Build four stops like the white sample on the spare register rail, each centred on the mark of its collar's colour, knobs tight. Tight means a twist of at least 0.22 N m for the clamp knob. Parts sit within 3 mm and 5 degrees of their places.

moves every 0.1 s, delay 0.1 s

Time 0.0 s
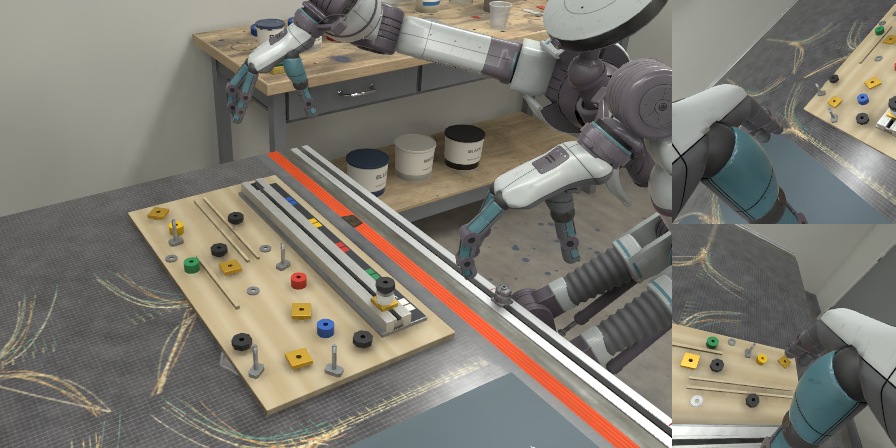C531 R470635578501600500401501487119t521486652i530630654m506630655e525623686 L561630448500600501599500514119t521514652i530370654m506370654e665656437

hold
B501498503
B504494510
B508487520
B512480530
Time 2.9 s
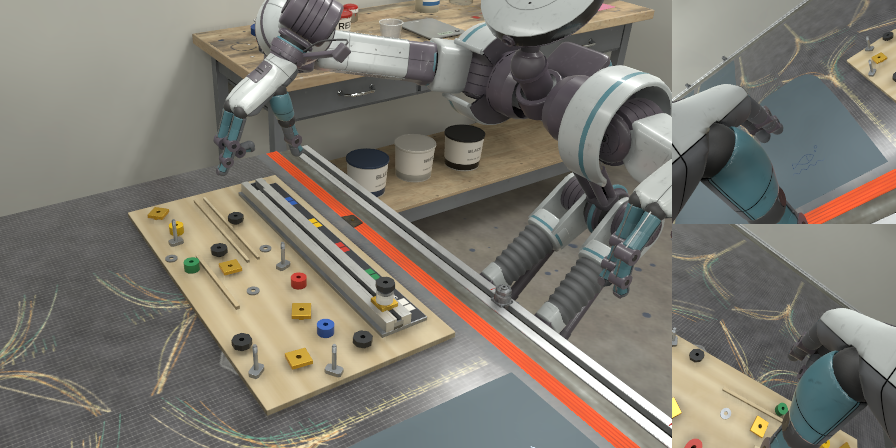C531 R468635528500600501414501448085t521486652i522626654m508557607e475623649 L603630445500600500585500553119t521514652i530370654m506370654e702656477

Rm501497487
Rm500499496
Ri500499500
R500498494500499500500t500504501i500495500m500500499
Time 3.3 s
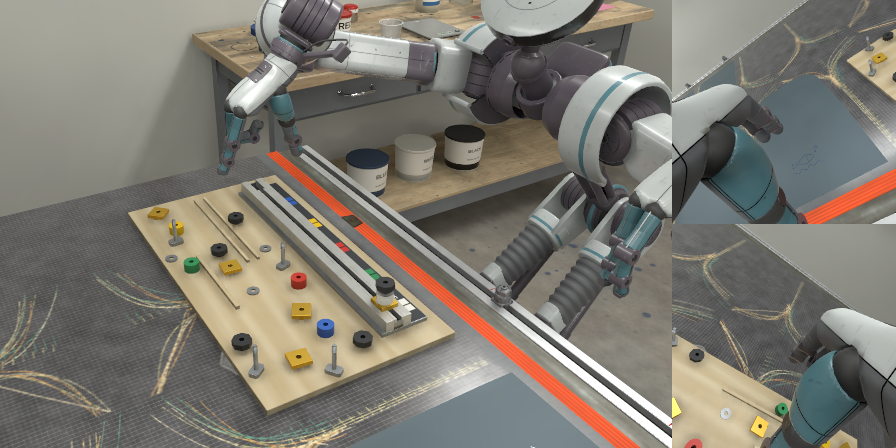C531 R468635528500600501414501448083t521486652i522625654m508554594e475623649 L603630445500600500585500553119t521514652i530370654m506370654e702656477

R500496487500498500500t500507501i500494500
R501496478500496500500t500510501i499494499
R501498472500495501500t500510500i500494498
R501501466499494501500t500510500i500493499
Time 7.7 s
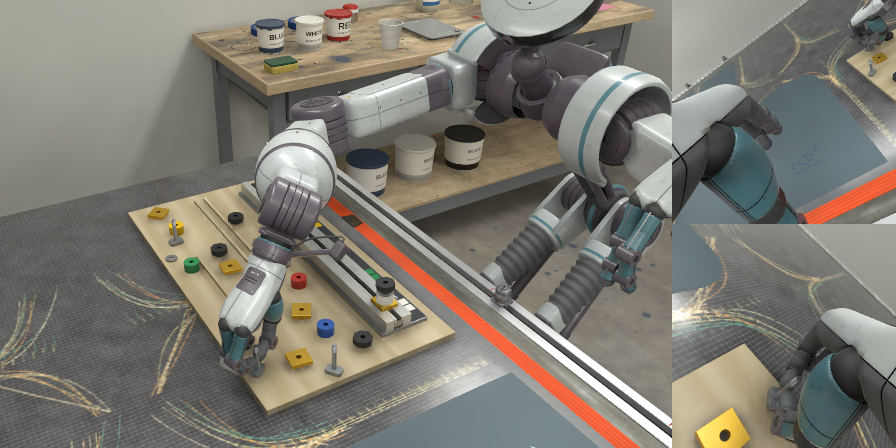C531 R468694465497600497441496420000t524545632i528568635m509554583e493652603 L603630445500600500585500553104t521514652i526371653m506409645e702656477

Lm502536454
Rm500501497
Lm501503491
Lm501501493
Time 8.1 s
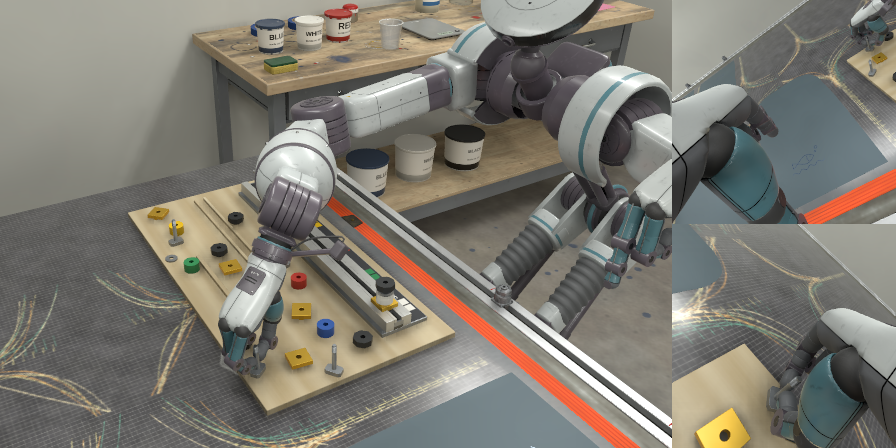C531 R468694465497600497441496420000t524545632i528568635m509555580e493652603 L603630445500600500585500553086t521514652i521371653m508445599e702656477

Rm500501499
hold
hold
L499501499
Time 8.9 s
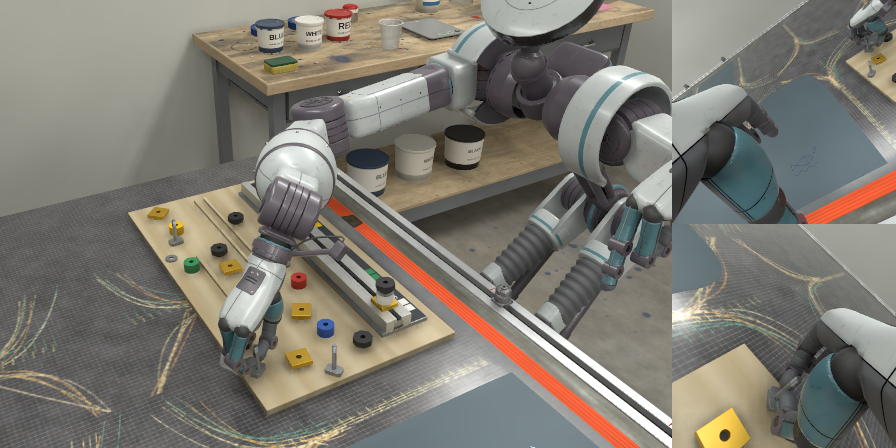C531 R468694465497600497441496420000t524545632i528568635m509556579e493652603 L601631445499600501586500552086t521514652i521371653m509446593e702656477

L494505497501500501500e495504498
L493507498502501501500e495505498
L491507497502501501500e495505498
Rt501503500i500497499 L490508497502501501500e495505498
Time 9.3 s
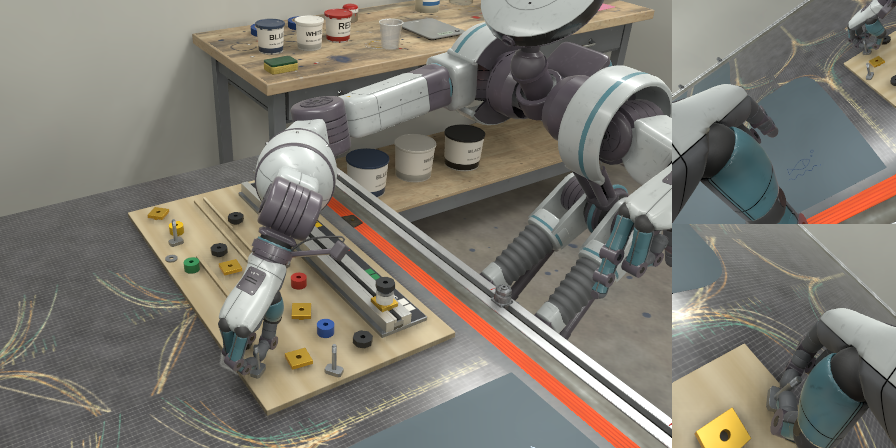C531 R468694465497600497441496420000t524545632i528568635m509556579e493652603 L599633444498600503586500551086t521514652i521371653m509446593e700658476

Rt501501500i500498499m500500502 L489509497502501502500e494507498
Rm500499504 L488510497502502502500e494507498
Rt500502499m500499504 L486510496502502502500e492506497
Rm500499503 L484511497502502502500e492507497
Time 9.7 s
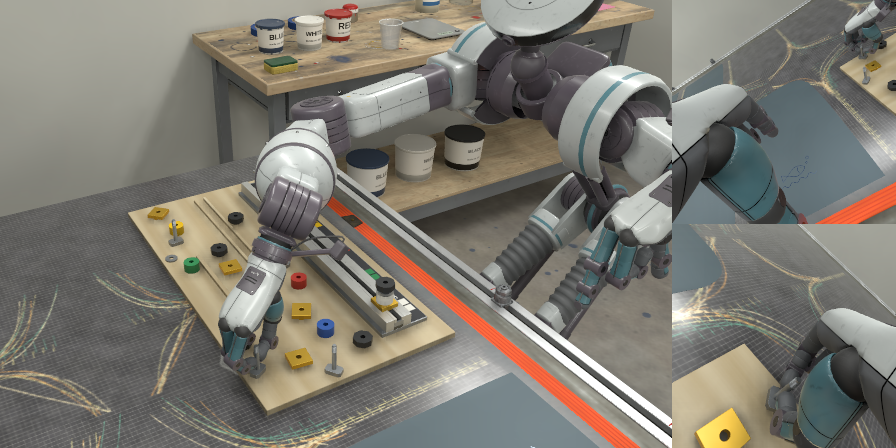C531 R468694465497600497441496420000t525545633i528568635m509555582e493652603 L594637443496600506587500549086t521514652i521371653m509446593e698660476

L483511497502502502500e491507497
L482511497502502502500e491507497
L481511498502502502500e488508496
L479512499502503502500e488508496
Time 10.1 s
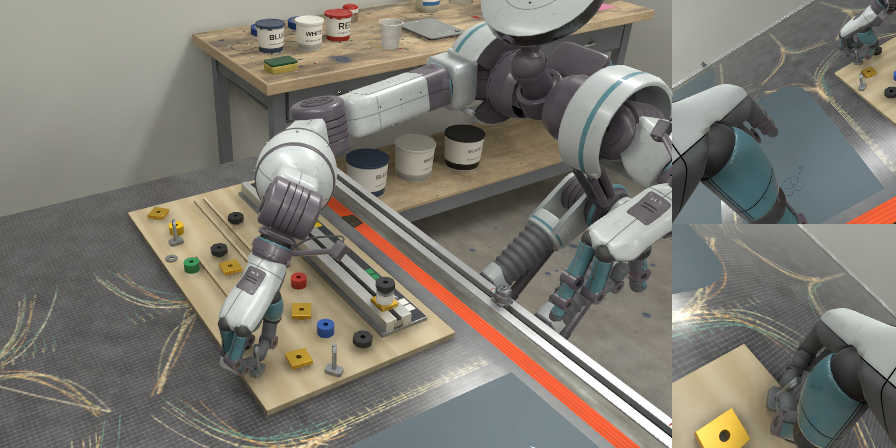C531 R468694465497600497441496420000t524545633i528568635m509554584e493652603 L585642441494599510589501546086t521514652i521371653m509446593e693662474

L477512499501503502500e488507496
L476512499501503502500e488507496
L475512500502503502500e485507495
L474511501502503503500
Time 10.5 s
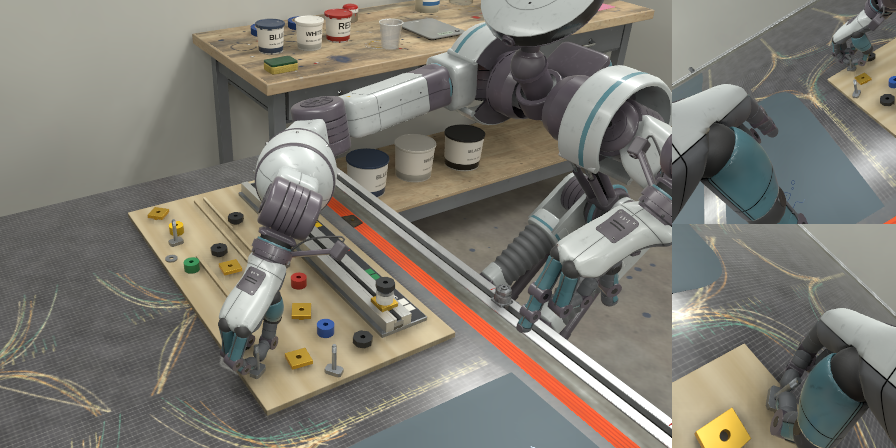C531 R468694465497600497441496420000t524545633i528568635m509554584e493652603 L575647441492599513591502542086t521514652i521371653m509446593e688664472

L473511502502503502500
L471510503501504502500e484502495
L471509504501504502500e485499495
L471509504501503502500e484499495
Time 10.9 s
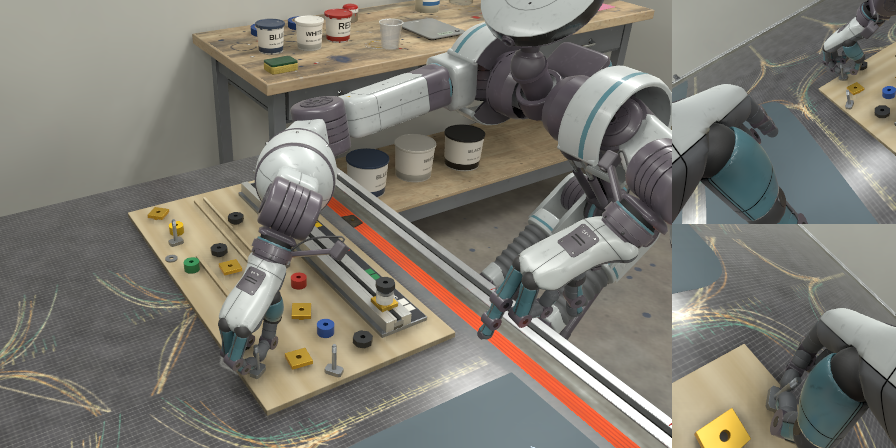C531 R468694465497600497441496420000t524545633i528568635m509554584e493652603 L565651442491598515593503537086t521514652i521371653m509446593e682665470

L470509505500503502500e484499495
L470509505500504502500e484496495
L470508506500504502500e483495495
L470507506500503501500e483493495
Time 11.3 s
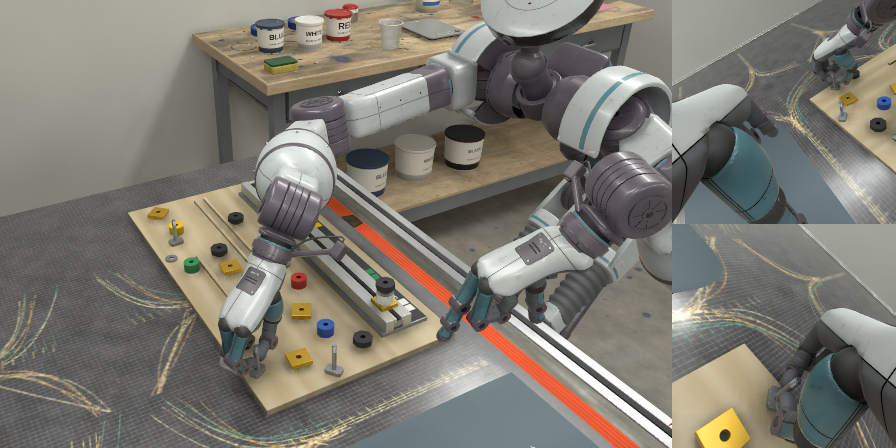C531 R468694465497600497441496420000t524545633i528568635m509554584e493652603 L552654444490598517595504532086t521514652i521371653m509446593e675665468

L471506507499503501500e483493495
L472505507499503501500e485493496
L472505507499503501500e485492496
L473504507498503501500e485489496
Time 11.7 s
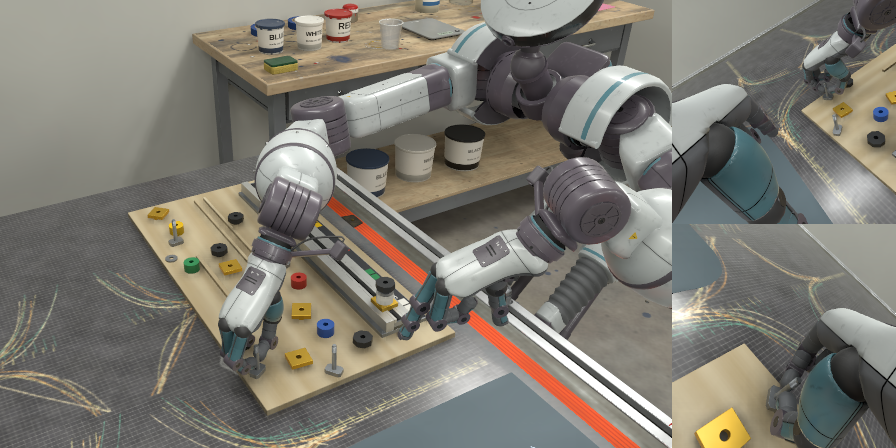C531 R468694465497600497441496420000t524545633i528568635m509554584e493652603 L539657447491598516596504528086t521514652i521371653m509446593e667662465

L475504507498503501500e487491497
L476503507498503501500e487489497
L476503507498503500500e487488497
L477502506497503500500e487487497
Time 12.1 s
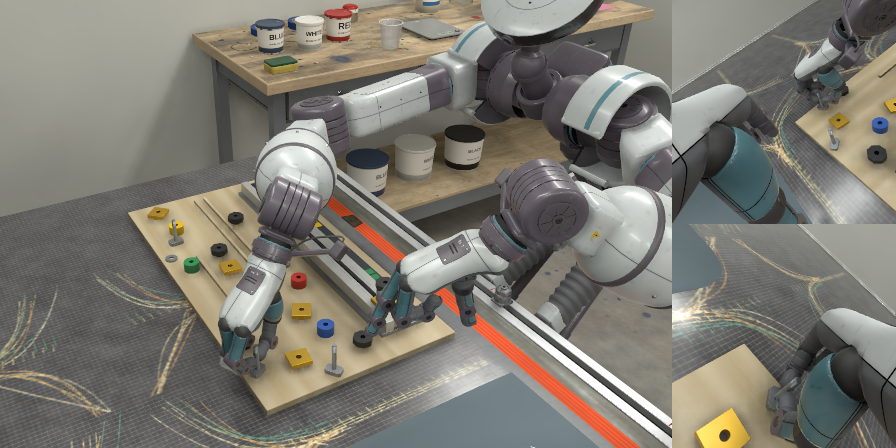C531 R468694465497600497441496420000t524545633i528568635m509554584e493652603 L529658450491599514597505523086t521514652i521371653m509446593e660658464

L479502505497502500500e489488498
L481501504497502500500e489486498
L483501504497502500500e489486498
L484501503e492489499
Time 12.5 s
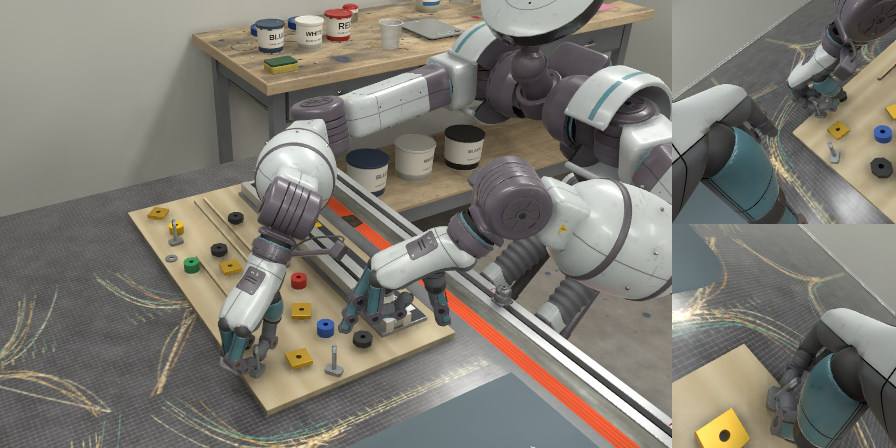C531 R468694465497600497441496420000t524545633i528568635m509554584e493652603 L520659452493599510598505519086t521514652i521371653m509446593e654652463

L485500502497501500500e491488499
L486500502497501500500e491485499
L488500502497501500500e494488500
L489499501497501500500e494488500
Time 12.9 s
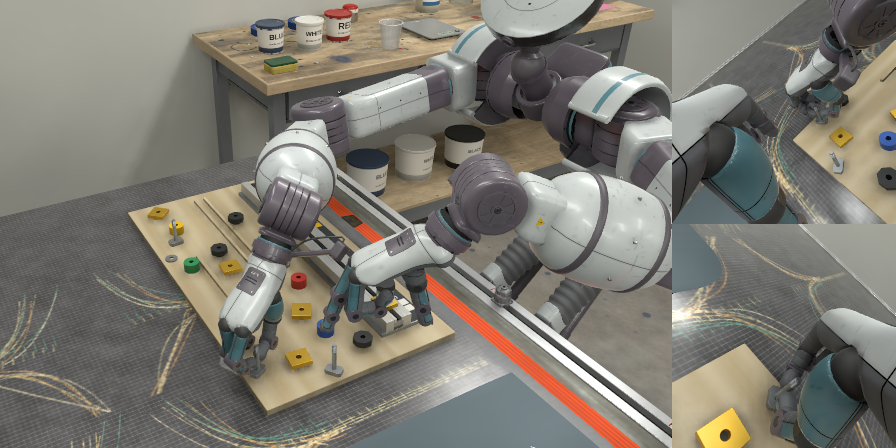C531 R468694465497600497441496420000t524545633i528568635m509554584e493653603 L514659453494600507598505517086t521514652i521371653m509446593e650647462

L491499501497501500500e495489500
L492500500497501500500e496490500
L492499499e496490500
L494500499498500500500e496491500
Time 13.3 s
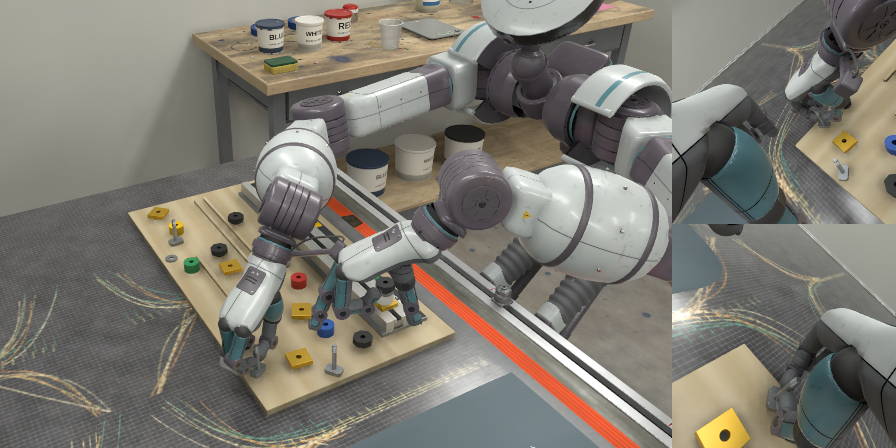C531 R468694465497600497441496420000t524545633i528568635m509554584e493652603 L510659453494600503599506516086t521514652i521371653m509446593e647642462

L495499499498500499500e495493500
L495498499498501500500e496493500
L496500500e497495500
L498500500499500500500e498496500
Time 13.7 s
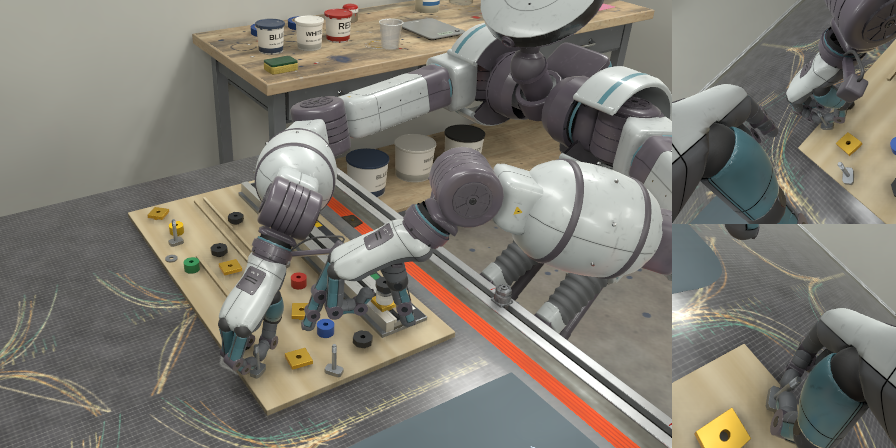C531 R468694465497600497441496420000t524545633i528568635m509554584e493653603 L508659452495600500599505515086t521514652i521371653m509446593e646639462

L498498500e498496500
Re500497502 L499500500499500500500e499497501
hold
hold
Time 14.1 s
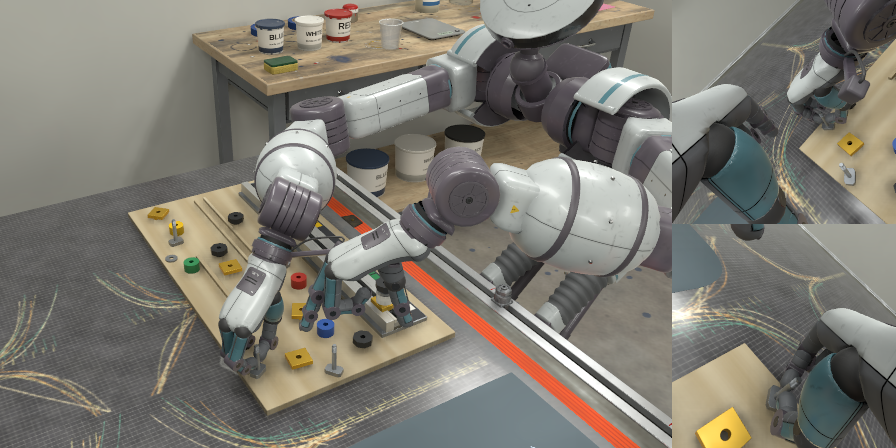C531 R468694465497600497441496420000t524545633i528568635m509554584e492653603 L507658452495600499599505515086t521514652i521371653m509446593e645638462

hold
hold
hold
hold
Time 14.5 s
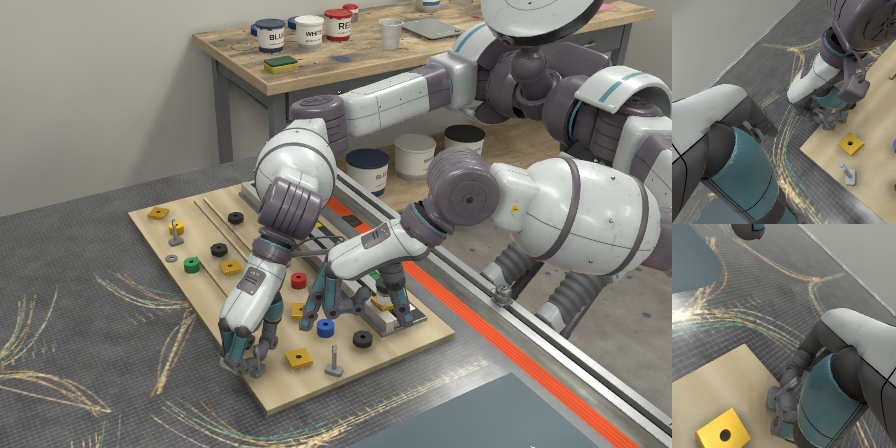C531 R468694465497600497441496420000t524545633i528568635m509554584e492652603 L507659452495600499599505515086t521514652i521371653m509446593e645637462

hold
R500492504500499500500 L498500503t500498501i500508502
R499485510500498500500 L496501506t500495501i500512502
R498481524500496501500 L495501508t500492501i500513501
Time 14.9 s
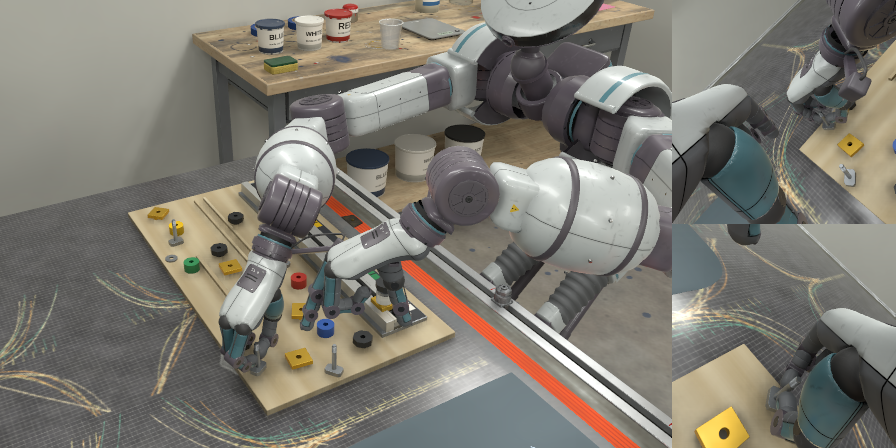C531 R468692466497600497441496419000t524545633i528568635m509554584e492651604 L507659453495600499599505515082t521513652i521376654m509446593e645637462

R496484537500493501500 L496501508t500490501i500511500
R495487548501491501500m500500501 L495502509t500489501i500510500
R495491553501490501500t501503499e474501553 L495504509i500510499
R496493555501490502500i500497499m500501499e476500556 L495508508i500510493
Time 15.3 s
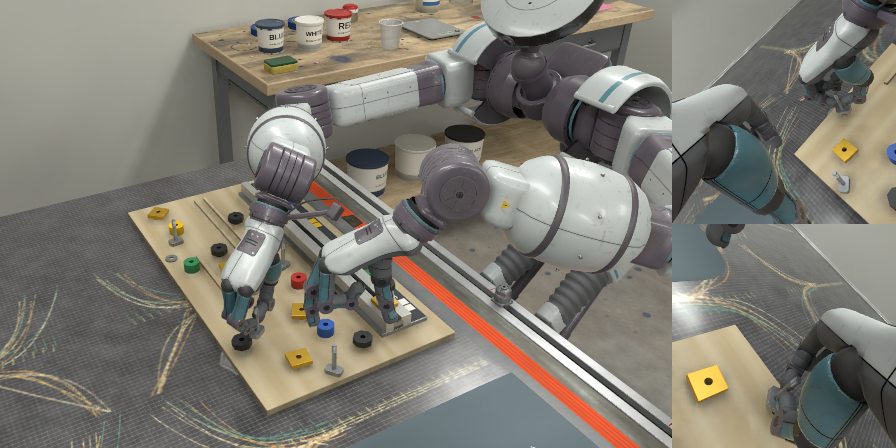C531 R466686482495600497450495414000t524545633i528568635m509554584e483651618 L504659456495600499599506515061t522499656i521391654m509446593e643637462

R496494556501489502500t501504499m500501497e479501556 L495511508t500498498i502510487
R496495556502489501500t501504498i501496498m500500497e483503555 L495513510t500494499i503509484
R495496556502489500500t501505498m500500497e487504555 L494513510t500491499i503509488
R495497556501490501500m500501497e489502555 L494513508t500492498i502509494
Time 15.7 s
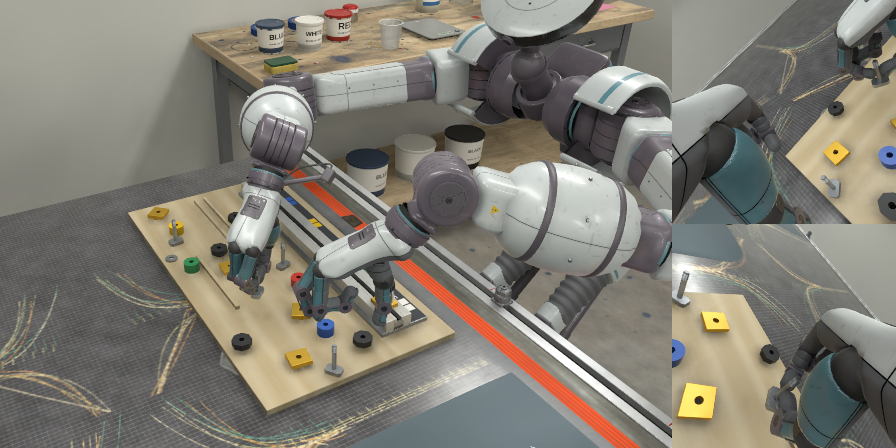C531 R465684505491600497464494407000t525545633i528568635m509555581e474652642 L502664460495600499599505515048t522494653i524406638m509446593e642639462

R495497556501490501500e492502556 L496514507t500491492i501509499
R495498556501489501500i500495498e495503555 L498516505t502489484i501510500
R495497555501489501500e498503555 L498515503t502489483i500505500
R496499556501489501500e500503555 L498517503t501490489i500505500
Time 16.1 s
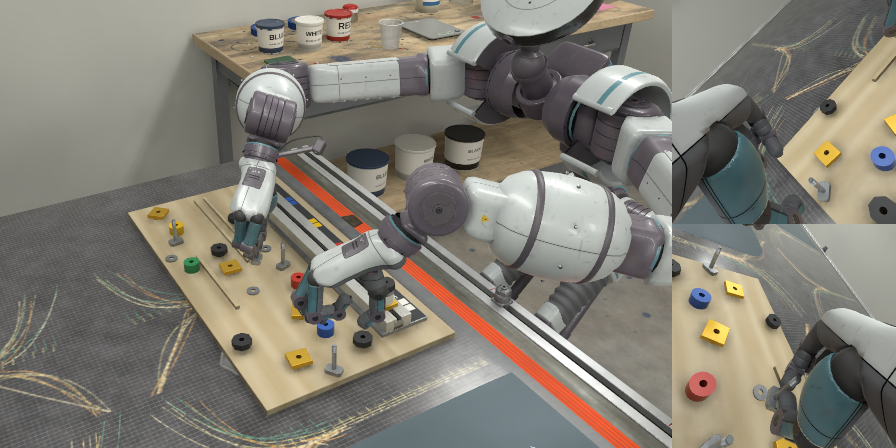C531 R462682529489599496478493403000t525546633i527568635m509556579e471653666 L501670463495600499599505515027t523479641i526418635m509446593e642640462

R495498556501489501500e503503555 L498516504t500490495i500504500
R495498556500489501500e506502555 L499514503t500491499
R495499556500490501500e509503555 L499511501i500502500
R495500556500490501500e511502553 L500510501t500493500
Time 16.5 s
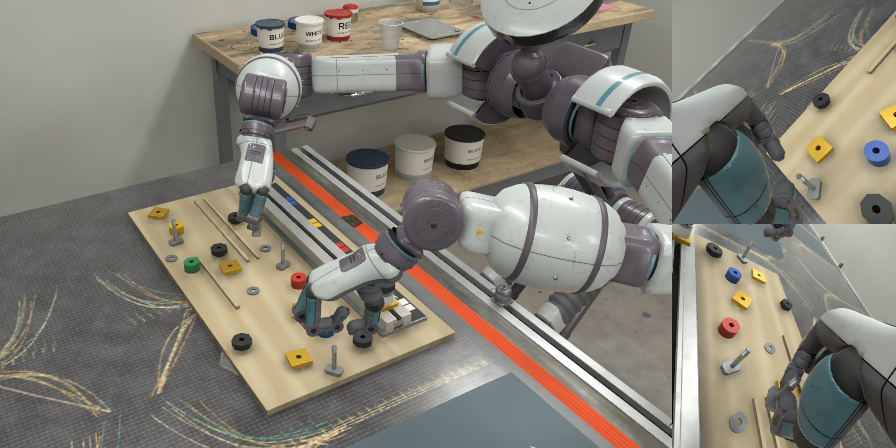C531 R460682552487599493494492400000t525546633i527568636m509556579e472654689 L500676464495600499599505515013t524468634i526423635m509446593e642642462

R495500556501489501500e513501552 L500509501t500497500
R495501556501489501500e516502552 L500509501t500497500
R495501556500489501500e518499550 L499508500t500497500
R494501556500490501500 L500505500t500500499i500502499m500500499
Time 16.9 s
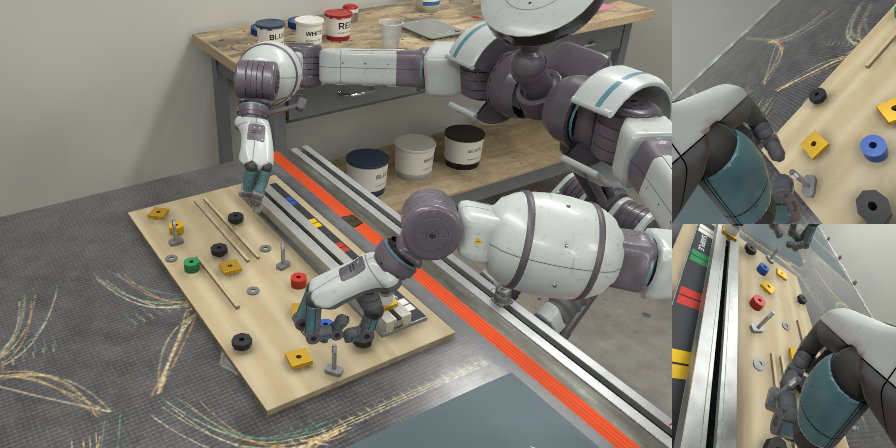C531 R458682575485598491509492401000t525546633i527568636m509556579e477655712 L500680464495600499599505515008t524463634i526423636m509446593e642644462

R495502556500490501500 Lt500500499i500500499m499500500
R495503555500490501500 Lt500499500
R495503552499490501500 Li500499500
R496505542500492501500
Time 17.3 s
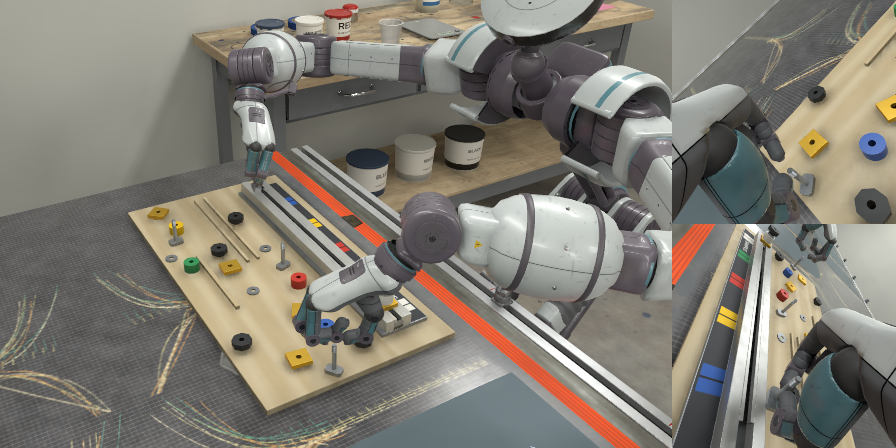C531 R456683598484598487524491403000t525546633i527568636m509556579e487655732 L500681464494600499599506515007t524461633i526423635m508446593e642644462

R497506531500494500500 Lm501500500
R498504516500496500500
Rt500504498i501496498
R500501500i501497498
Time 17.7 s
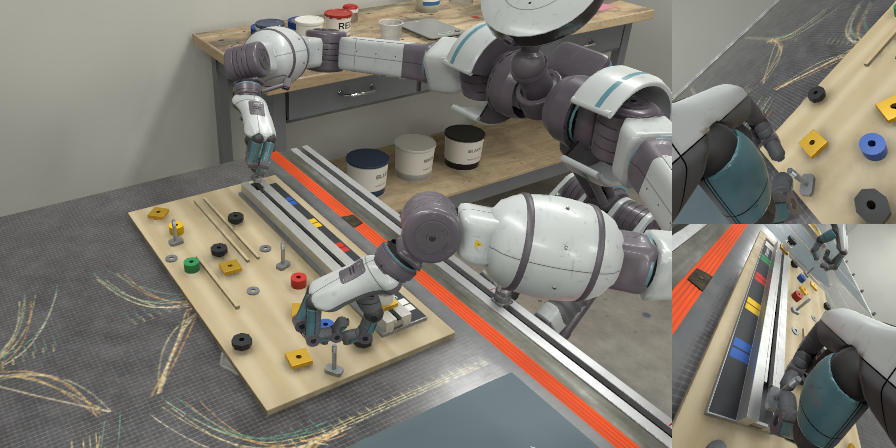C531 R455684609484597484531490406000t525546633i527568636m509556579e493655743 L500681464495600499599506515006t524461633i527423635m509446593e642644462

Rt500502499i500498499m500499502
Rm500499503
Rm500499504
R500502499501497499500m500500503e498498498 L499506501
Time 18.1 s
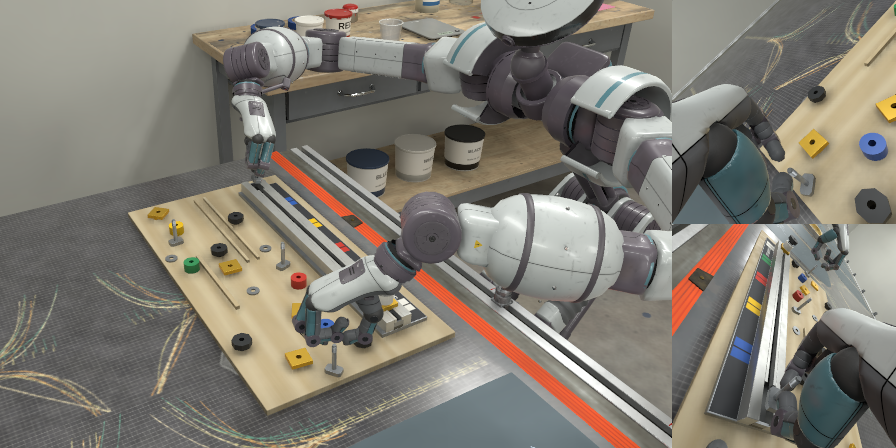C531 R455684609484598485531491405000t524545633i527568636m509555581e493655743 L500681464495600499599505515006t524461634i527423635m509446593e642644462

R500505498500491499500 L499518502
R499506497499490499500 L499525502t500496500i500503501
R499506498m500500501 L500524501t500495500i500504501
R501503500 L500515500t500495500i500505500
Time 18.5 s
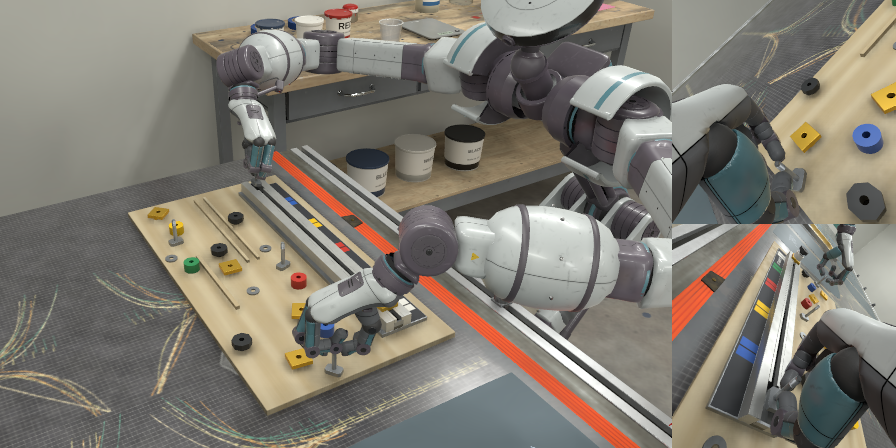C531 R455686608487598483541490409000t524545633i527568636m509555584e492656741 L499688465495600499599505515003t524459634i527425636m509446593e642646462

R503501502 L501506500t500496500i501505500
R502501502 L501501500t500497500i501505500
R501502501 Lt500497500i500501500
R499505499502500497500 Lt500500499i500501499
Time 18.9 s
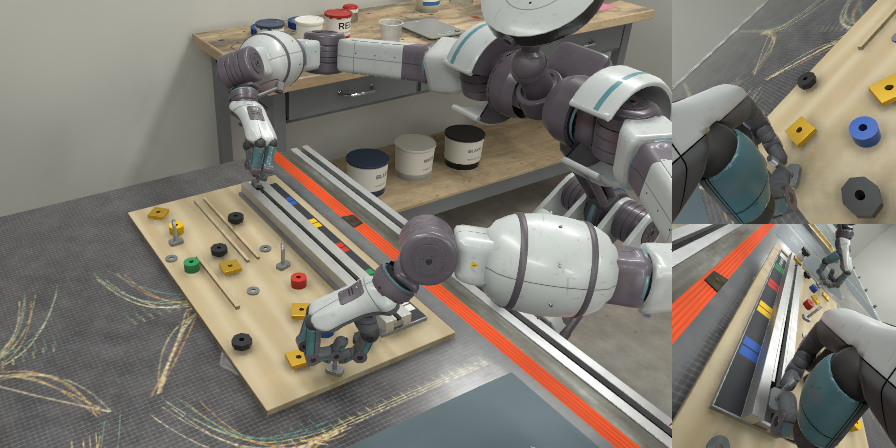C531 R456687608487598483541490409000t524545633i527568636m509555584e492656741 L500691465495600499599506515000t524455634i527430636m509446593e643648462

R496507498506500491500 Lt501498497i501503497m500500497
R495508497508500488500 Lt501497497i501505497m500501496
R495509496507500488500 Lm500501496
R498506494505500492500 Lt500496499m500500496
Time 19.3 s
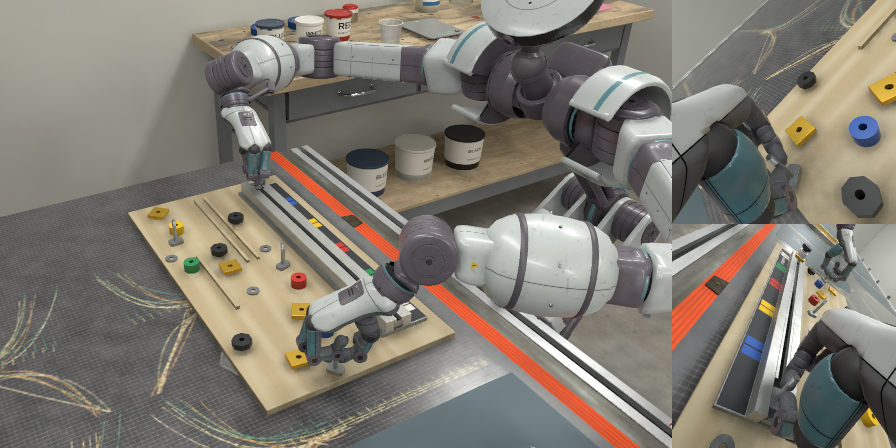C531 R455691608501600492539492408000t524545633i527568636m509555584e488658734 L500691464495600499599505515000t524454632i528431634m509446589e643648462

R504502491503500496500 Lm500500496
R511500483t500501500i500499500e494498490 Lm500500496
R516500475501502501500t500500501i500500501 Lm500500496
R521500466501505502500t500499500i500501500
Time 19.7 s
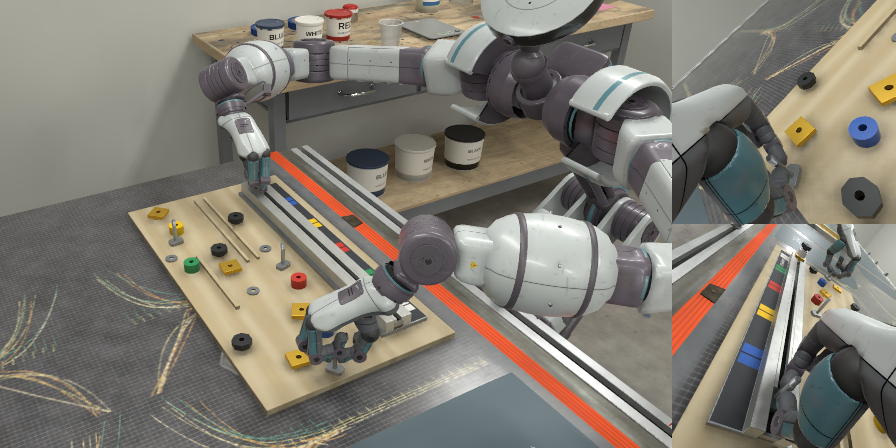C531 R458691603505600494539493408000t524545633i527568636m509555584e486658730 L500691465495600499599505515000t524454633i527431635m509446585e643648462

R527501459502508502500 Lm500500496
R530501454502508501500t500499499i500501499e487500473
R531500451t501498500i500502500e485499466
R531500450t500496500i499505500e485502462 Lm500498498
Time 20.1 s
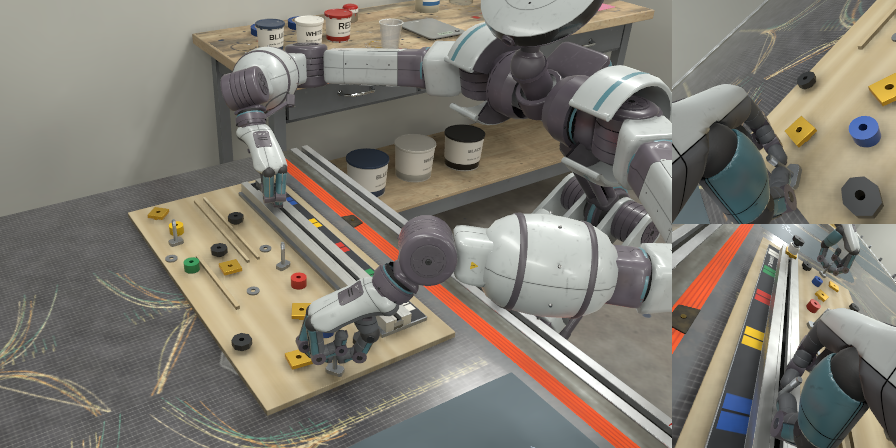C531 R469691586503600498530497405000t524543633i527569636m509555584e481658721 L500691465495600499599505515000t524454633i527431635m509446580e643648462

R530500449t500496500i499504500e486503459
R530500450t500498500i500502500e487502456
R530499450e489502457
R530500450e490501454
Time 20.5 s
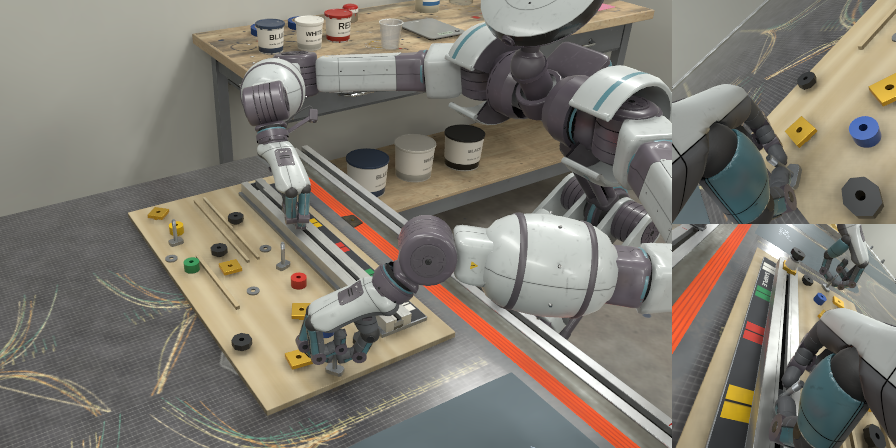C531 R483691562502600498530497405004t524540633i527574636m509555584e474659698 L500691465495600499599505515000t524454633i527431635m509444579e643648462

R530500450e492501453
R530500450e494501452
R530500450e496499450
R529500451e498499451
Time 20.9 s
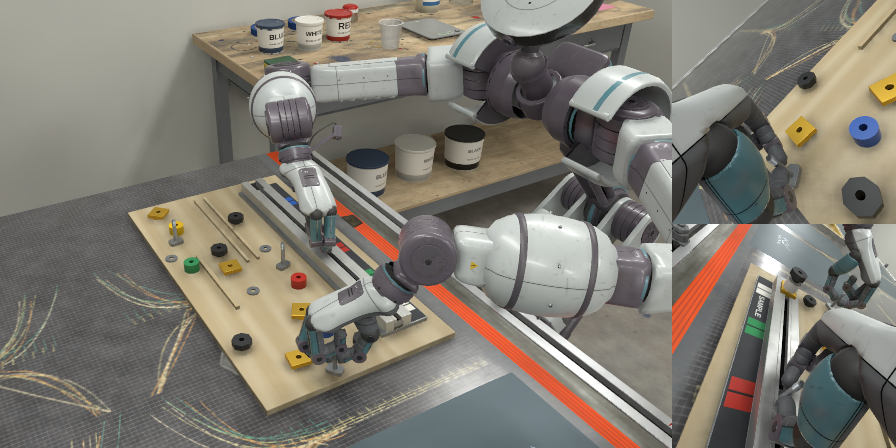C531 R494691543502600498530497405004t524540633i527573636m509555584e471659682 L500691465495600499599505515000t524454633i527431635m509444579e643648462

R528500453e500499454 L500500500
R524500460
R518499470
R511499482i500501500m500500501
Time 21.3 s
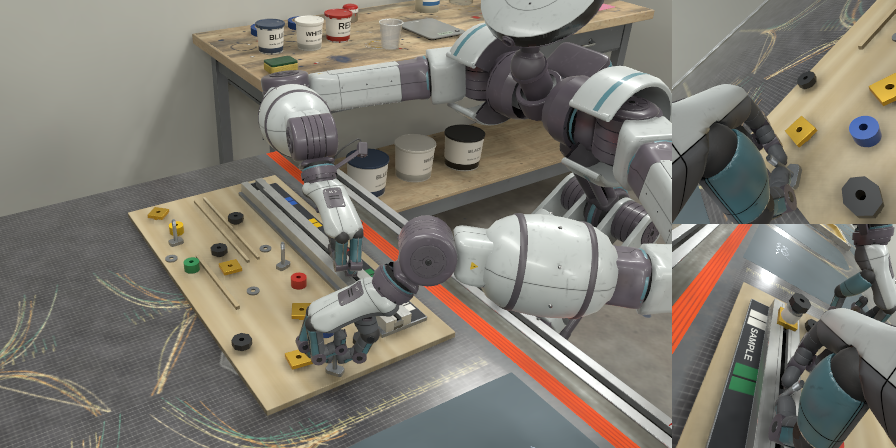C531 R505692525502600498530497405004t524540633i527573636m509555584e471658662 L500691464495600499599505515000t524454633i527431635m509444579e642648462

R504500493i499502500m500500503
Rt500501500
hold
R500500500t500501500m500500503
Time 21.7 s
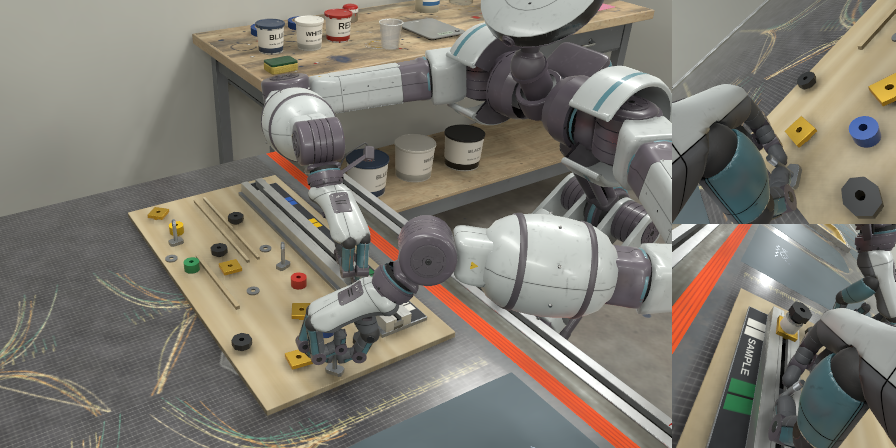C531 R507692522502600497530497405004t524540633i526575636m509555587e472658657 L499691465495600499599505515000t524454633i527431635m509444579e642648462

R500493500t500501500m500499504 L500494501500501500500e499494500
R500481500t500501500m500499504 L499483504
R499468502499501500500m500500502 L496473514499502500500
R499461505m500500501e498478501 L491471530499503500500
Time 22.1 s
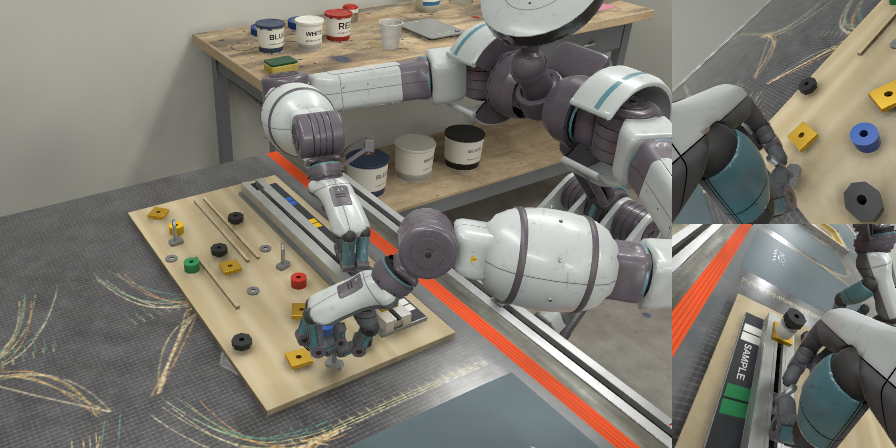C531 R507686522502600497530496405003t524541633i526576636m509554591e472656657 L499687466495600499599506514000t524454633i527431635m509444579e642646462

R494460514500503500500 L487474542499505501500
R487462527501506500500m500500501 L486479548498506501500e482492501
R481468539501509500500 L485484551498506501500e479490502
R479474547500511500500 L484487553498506500500e474493503
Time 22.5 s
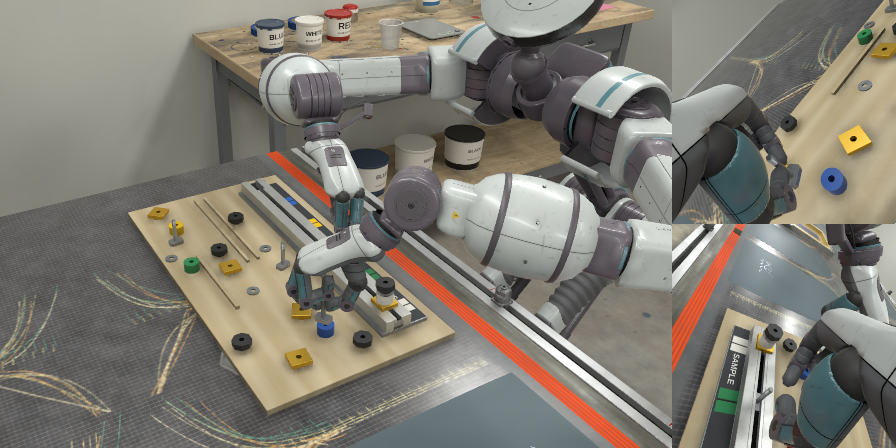C531 R502669532501600497522497402003t524541633i526576636m509554592e470646666 L493676486493600497600507505000t524454633i527431635m509444579e634642463

R478479550500511500500 L484489553499506501500e472495504
R477484550501511500500 L485493553499506501500e474494504
R476486550502511500500 L485493552499506501500
R477489550502512500500 L485494552498507501500
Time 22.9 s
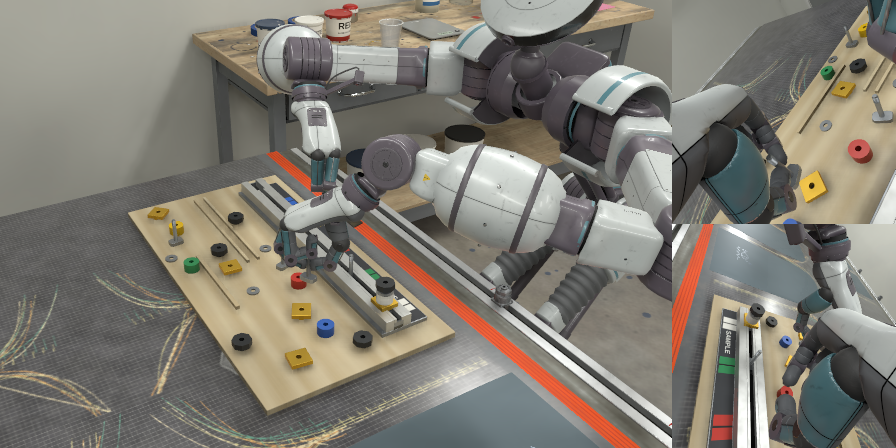C531 R494662550501600497507497400003t524541633i526576636m509554592e471643683 L488673505492600495600508498000t524454633i527431635m509444579e625640464

R477490551501512500500e510494552 L484495553498507502500
R477492551501512500500e512495551 L484496553499506502500t502496499
R476492552501512500500e515495551 L484496553499506502500e465493511
R476494552501512500500e517497549 L485498553499507501500
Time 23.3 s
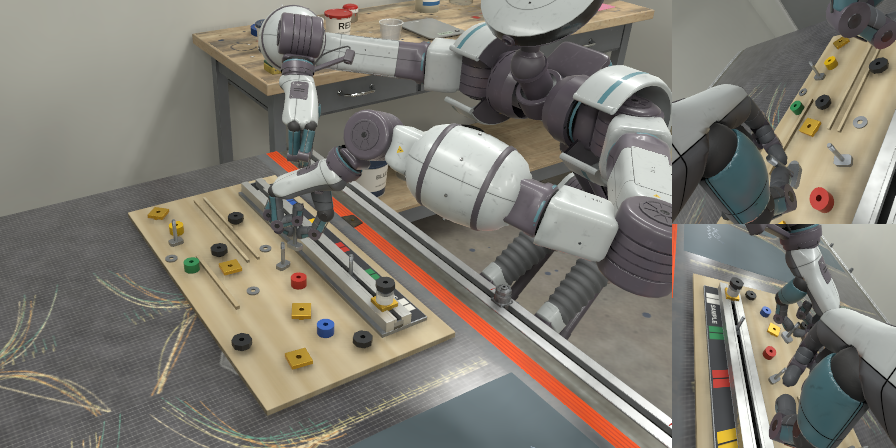C531 R484658572500600497490497401003t524541633i526576636m509554592e475641704 L481671527489599494599510489000t524454633i527431635m509444579e612638467

R476494552501511500500e519497547 L484498553499507502500
R476496552501511499500e521498546 L484499553499506502500
R476496552501512499500 L485500553499506502500
R476496552501512500500 L485501553498507502500
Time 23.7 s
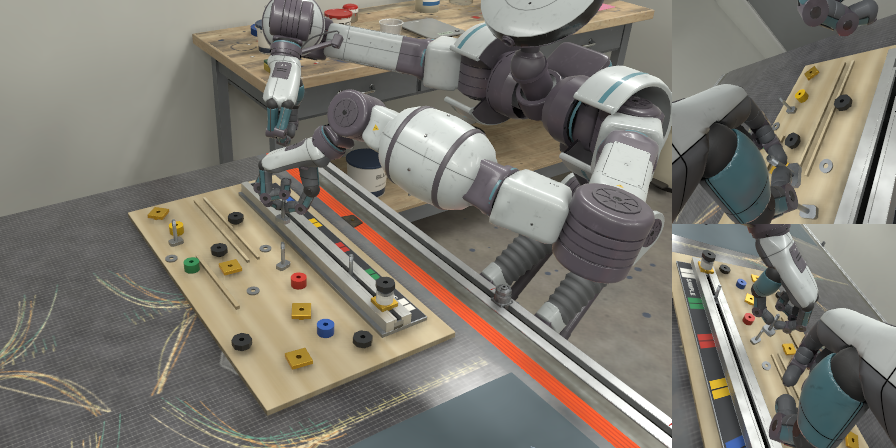C531 R472655597501600498471498404003t524541633i526576636m509554592e485640730 L473670552486599493597512478000t525454633i527431635m509444579e593636475

R477498552502512500500 L485502553498507502500e462499521
R477498551502512500500 L484502552499506502500e463496523
R476498551501512500500 L484503552499506502500e464497524
R476499552501512500500 L485504553499506502500e464499526
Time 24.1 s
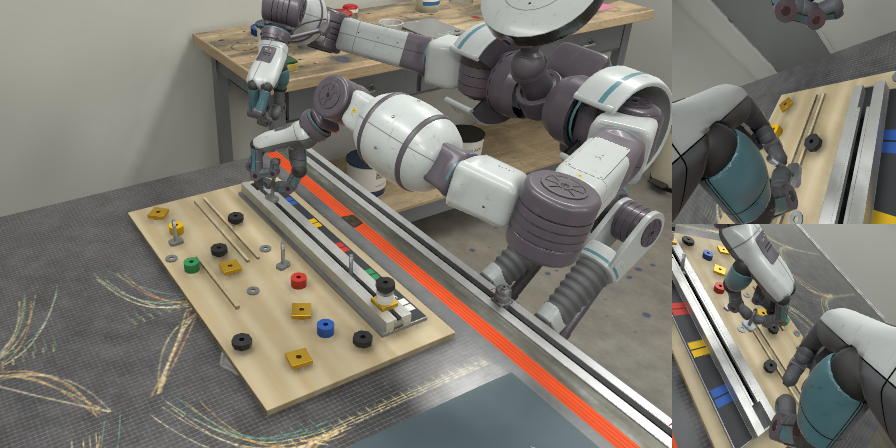C531 R464655616500600499456500410003t524541633i526576636m509554592e493640743 L467671571483598492594514470000t525454633i527431635m509444579e581636481

R477502552501512500500 L486507553499506502500e464502528
R477502550501512500500 L485507552499506503500e467503527
R480504544501510500500 L485510550499506503500e467505530
R484505535501508500500 L486513549499506502500e469506530
